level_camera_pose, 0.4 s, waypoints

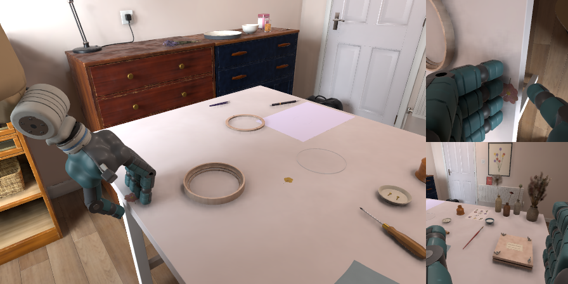R 319 126 -146, 63 7 77, 78 -3 -63, 156, tips 0 -96 181, 43 93 184, 14 93 184, -14 93 184, -43 93 184. L -196 405 530, 38 87 30, -69 49 -54, 37, tips 0 61 180, 43 -2 177, 14 -2 177, -14 -2 177, -43 -2 177. Camera 422, -2 47 88, 100 4 0
R580532213563507577578497437156t500500500i500500500m500500500r500500500l500500500 L451601382538587530431549446037t500500500i500500500m500500500r500500500l500500500

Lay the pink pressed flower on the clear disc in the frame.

L450602382538588529431548445036t500501500i500502500m500502500r500502500l500502500
